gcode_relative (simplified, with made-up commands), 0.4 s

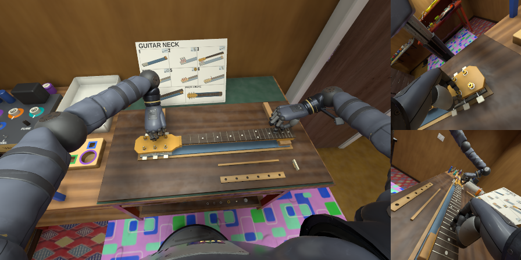R 469 -395 931, -7 34 -94, 9 94 33, 0, tips 21 44 80, 18 41 122, 6 43 75, -10 40 66, -22 39 60. L 526 91 922, 1 0 -100, 100 -4 1, 1, tips 15 -36 123, 16 -58 124, 6 -45 63, -10 -43 56, -22 -42 51. Base. Head -9 54. Camera 122 -11 1493, 58 -9 -81, -16 -99 0

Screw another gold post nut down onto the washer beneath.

T1 G91 G1 X0.0 Y0.0 Z0.0 A0.0 B0.0 C0.0 S0.2
T2 G91 G1 X-0.5 Y0.6 Z0.2 A-0.2 B0.4 C-27.2 S0.0
T2 M100 (thumb) 0.0 5.8 2.1
T2 M100 (index) -0.2 -5.2 2.2
